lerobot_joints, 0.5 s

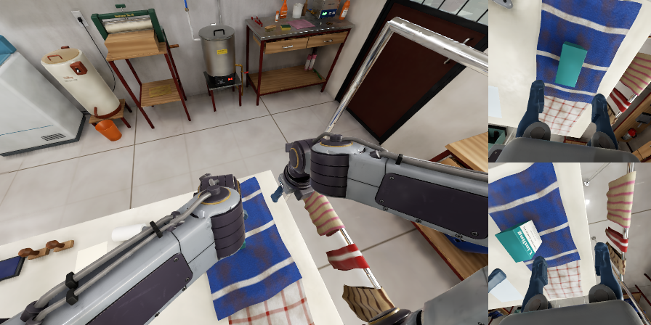R joints 163 17 25 114 37 -51 -9, 354 -201 264, 0 -1 -100, -1 -100 1, 72. L joints 143 -6 61 91 52 -51 12, 342 -21 252, 0 0 -100, 0 -100 0, 72. Torso joints 520. Base. Camera 226 -23 691, 52 -18 -84, -33 -94 0
{"right_j1.pos": 163.2, "right_j2.pos": 16.6, "right_j3.pos": 24.8, "right_j4.pos": 113.9, "right_j5.pos": 36.9, "right_j6.pos": -50.9, "right_j7.pos": -9.4, "right_grip.pos": 100, "left_j1.pos": 142.8, "left_j2.pos": -6.2, "left_j3.pos": 61.0, "left_j4.pos": 91.0, "left_j5.pos": 51.9, "left_j6.pos": -51.5, "left_j7.pos": 11.5, "left_grip.pos": 100, "t1.pos": 520.4, "forward.pos": 0.0, "left.pos": 0.0, "turn_left.pos": 0.0}

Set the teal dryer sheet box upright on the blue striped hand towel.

{"right_j1.pos": 163.3, "right_j2.pos": 16.6, "right_j3.pos": 24.8, "right_j4.pos": 113.9, "right_j5.pos": 36.9, "right_j6.pos": -50.9, "right_j7.pos": -9.4, "right_grip.pos": 100, "left_j1.pos": 143.2, "left_j2.pos": -6.4, "left_j3.pos": 60.9, "left_j4.pos": 90.5, "left_j5.pos": 52.0, "left_j6.pos": -52.4, "left_j7.pos": 11.2, "left_grip.pos": 100, "t1.pos": 520.4, "forward.pos": 0.0, "left.pos": 0.1, "turn_left.pos": 0.0}
